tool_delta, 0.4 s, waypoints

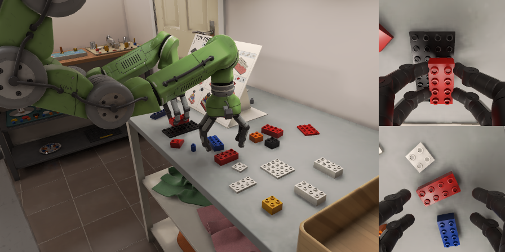R 70 414 729, 0 100 0, -99 0 -10, 76, tips 18 -46 146, 18 46 146, -18 46 146, -18 -46 146. L -71 424 940, 6 100 3, -49 1 87, 25, tips 18 19 146, 18 -22 146, -18 -21 146, -18 20 145. Base. Camera 469, -3 44 90, 100 7 0

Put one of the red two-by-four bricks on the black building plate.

R500500500500500501501t500500500i500500500m500500500r500500500 L499502500500500500485t500478489i500533484m500533484r500469485 B500499500
